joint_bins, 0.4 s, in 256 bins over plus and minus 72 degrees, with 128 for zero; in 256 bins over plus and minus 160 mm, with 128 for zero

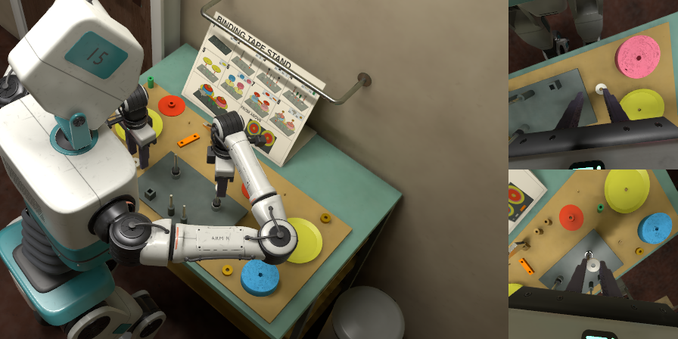R joints 85 40 -77 117 -89 101 116, 387 -144 155, 0 -1 -100, -64 -77 1, 30. L joints 111 31 -120 134 -90 64 -82, 292 114 74, 0 -1 -100, 0 100 -1, 48. Torso joints 330. Base. Camera -263 -817 1574, 44 38 -82, 76 -64 11

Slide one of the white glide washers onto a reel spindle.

127 123 127 125 126 127 130 57 124 134 121 129 119 126 126 96 128 128 128 128
